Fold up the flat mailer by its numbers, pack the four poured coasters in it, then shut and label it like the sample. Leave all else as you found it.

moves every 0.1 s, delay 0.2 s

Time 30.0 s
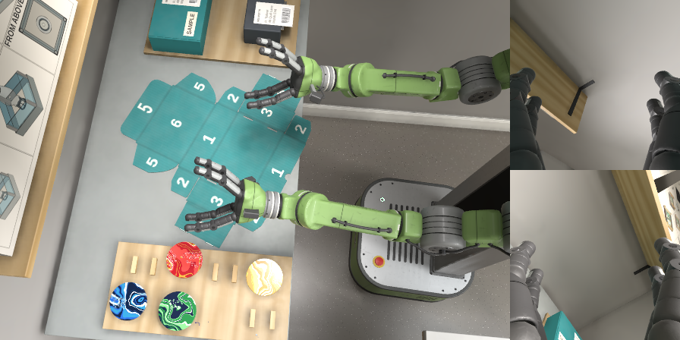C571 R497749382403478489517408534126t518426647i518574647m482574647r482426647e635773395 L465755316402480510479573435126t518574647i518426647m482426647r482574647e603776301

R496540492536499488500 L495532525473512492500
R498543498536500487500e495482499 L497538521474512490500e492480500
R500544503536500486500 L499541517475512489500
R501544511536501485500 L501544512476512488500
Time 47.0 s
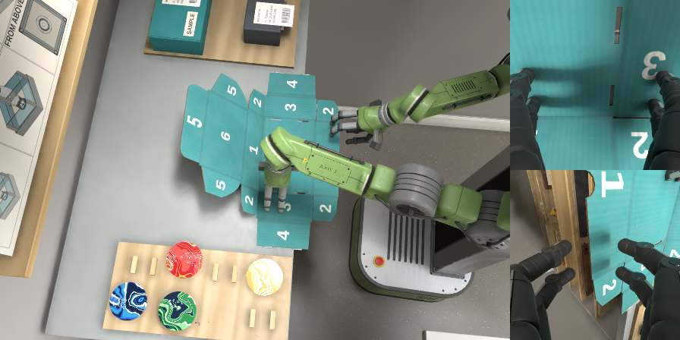C571 R558823383439579505421439507050t519467646i518533647m482533647r482467647e669774405 L511824345500600499491499400126t519575646i518426647m482426646r482574646e582754317

R476500508500498500500
R482494506500499499500 Lm500502500
R490486502500500498500
R493479500500500498500
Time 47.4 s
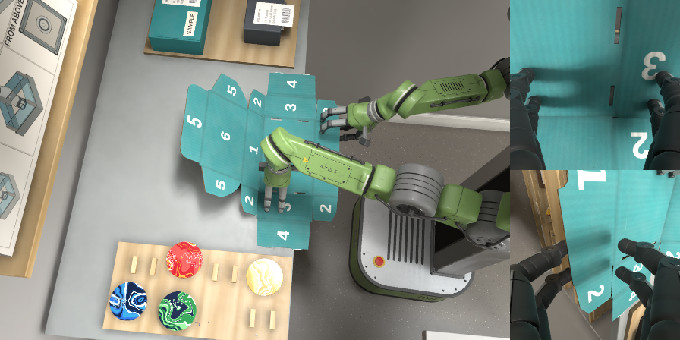C571 R550823386439579504421439505051t519466647i518533647m482533647r482467647e663777400 L511824344499600499491499400126t518575646i518426646m482425647r482574646e582754317

R491477500500500498500t500504500 Lt499496502
R486477500500500497500t500506500 Lm500502501r500497502
R483478500500500497500
R480480501499500497500t500506499r500503499
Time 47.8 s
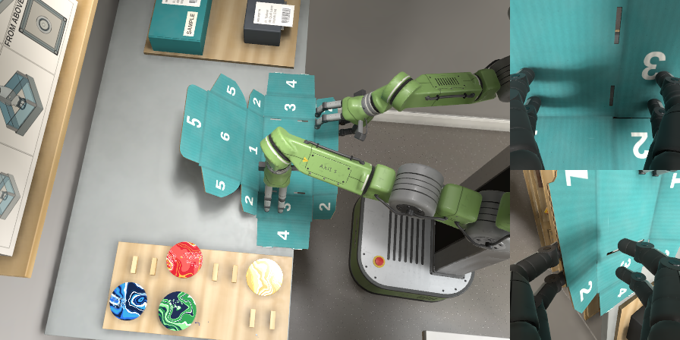C571 R547816386441581504419441505054t519463647i518533647m482533647r482466647e658776399 L511824345499600499492499400126t518575646i518426646m482426646r482575646e582754317

R477484501499501497500t500506499 Li500502501r500496501
R475488500500501498500r500505499
R474492500500500498500t500507499r500505499 Lm500503501
R473498501499500497500t500507498r500505499
